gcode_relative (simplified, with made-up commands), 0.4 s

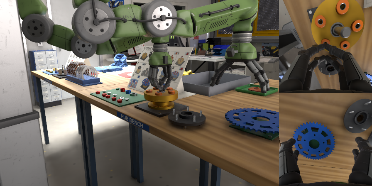R 507 -413 1002, 0 -1 -100, 0 100 -1, 126, tips 18 -85 140, 18 85 140, -18 85 140, -18 -85 140. L 465 -106 968, 0 1 -100, 92 -39 0, 0, tips 19 4 145, 18 -7 146, -18 -5 146, -18 5 146. Base. Camera -272 -695 1183, 70 67 -25, 69 -72 -3

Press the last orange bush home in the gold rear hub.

T1 G91 G1 X-0.5 Y0.1 Z0.3
T2 G91 G1 X0.6 Y0.0 Z3.6
T2 M100 (middle) 0.0 1.4 0.5
T2 M100 (ring) 0.0 -1.2 0.1
